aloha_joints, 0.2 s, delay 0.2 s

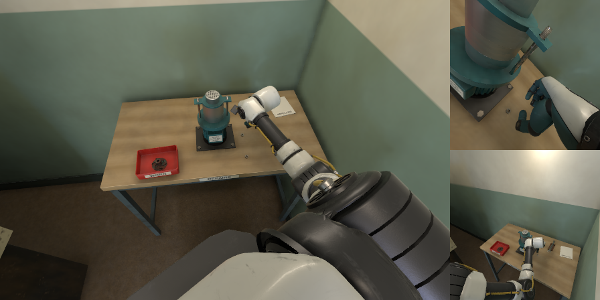R joints 13 33 82 25 -60 12, 504 -479 88, -1 0 -100, 97 -25 -1, 15, tips 17 25 106, 17 66 108, 6 43 75, -10 40 66, -21 39 59. Torso joints 418. Base. Head -36 54. Camera 53 -49 732, 47 -35 -81, -59 -81 0
[0.234, 0.583, 1.433, 0.445, -1.054, 0.206, 0.15, 0.017, 0.025, 0.106, 0.017, 0.066, 0.108, 0.006, 0.043, 0.075, -0.010, 0.040, 0.066, -0.021, 0.039, 0.059, 0.418, 0.000, 0.000, 0.000, -0.630, 0.934]

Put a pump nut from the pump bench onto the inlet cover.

[0.242, 0.532, 1.307, 0.421, -0.936, 0.152, 0.09, 0.017, 0.029, 0.106, 0.018, 0.064, 0.107, 0.006, 0.043, 0.074, -0.010, 0.040, 0.065, -0.021, 0.039, 0.059, 0.418, 0.000, 0.000, 0.000, -0.630, 0.934]
